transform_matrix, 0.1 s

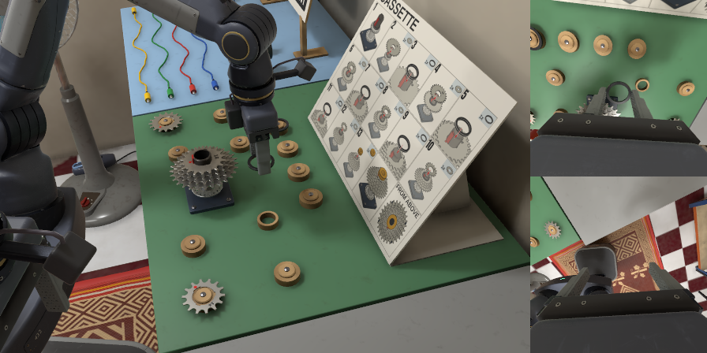R 372 -297 246, 0 0 -100, 0 -100 0, 110. L 512 181 92, 1 0 -100, 34 -94 0, 45. Base. Camera 634 -540 665, -12 76 -64, 99 10 -7
right matrix: 1.000 0.000 -0.003 0.372 0.000 -1.000 0.001 -0.297 -0.003 -0.001 -1.000 0.246; gripper: 0.110
left matrix: 0.939 0.344 0.010 0.512 0.344 -0.939 0.001 0.181 0.009 0.002 -1.000 0.092; gripper: 0.045
base: 0.000 0.000 0.000

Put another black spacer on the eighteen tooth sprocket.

right matrix: 1.000 0.000 -0.001 0.373 0.000 -1.000 0.000 -0.297 -0.001 0.000 -1.000 0.246
left matrix: 0.939 0.344 0.001 0.459 0.344 -0.939 0.001 0.185 0.002 0.000 -1.000 0.107; gripper: 0.035
